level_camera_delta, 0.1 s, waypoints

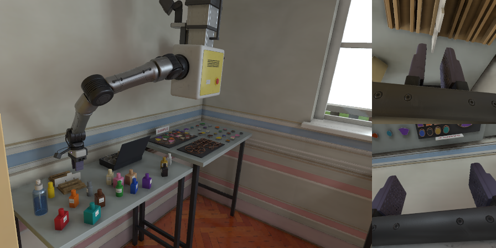R -9 34 1770, 0 100 0, -52 0 -86, 94. L -515 562 1092, 0 100 0, -75 0 66, 24. Base. Camera 1476, 2 26 97, 100 -7 0

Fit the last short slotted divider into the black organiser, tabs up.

R500500500 L500530500500500500500 B500500500
